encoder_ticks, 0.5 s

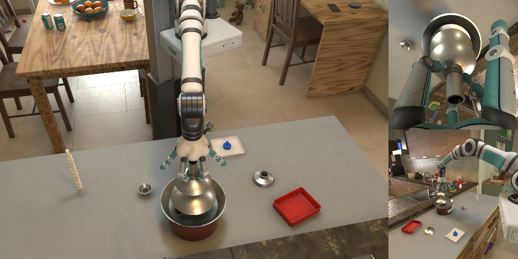R joints 31 57 56 0 62 -2, 687 -372 256, 8 -4 -100, 87 -48 9, 37, tips 0 -26 146, 100 -33 140, 16 21 146, -16 21 146, -95 -31 143. Torso joints 839. Base. Camera 1313 -745 1096, -64 38 -67, 52 85 0
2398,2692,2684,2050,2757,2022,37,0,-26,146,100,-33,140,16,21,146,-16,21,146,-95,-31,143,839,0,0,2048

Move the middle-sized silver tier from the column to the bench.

2398,2642,2635,2050,2857,2022,22,0,-11,139,93,-31,143,7,10,140,-7,11,140,-100,-32,140,839,0,0,2048
